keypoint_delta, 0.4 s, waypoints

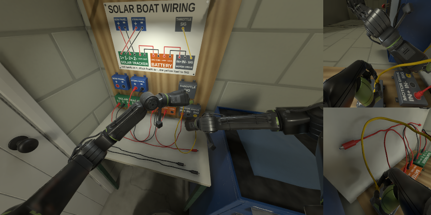R 206 500 446, 49 54 69, -84 50 21, 2, tips 18 35 106, 18 59 108, 7 45 63, -10 43 56, -22 42 51. L 123 343 464, 39 57 72, -91 34 23, 3, tips 18 -34 106, 19 -58 108, 7 -45 63, -10 -43 56, -22 -42 51. Base. Head -2 39. Camera 584, 0 63 78, 100 0 0

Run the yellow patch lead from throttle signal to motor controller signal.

R512500533491504504499500501t500507496i502492496m500500500r500500500l500500500 L512498533508499497499501499t500495498i500506497m500499500r500500501l500500500 E500500
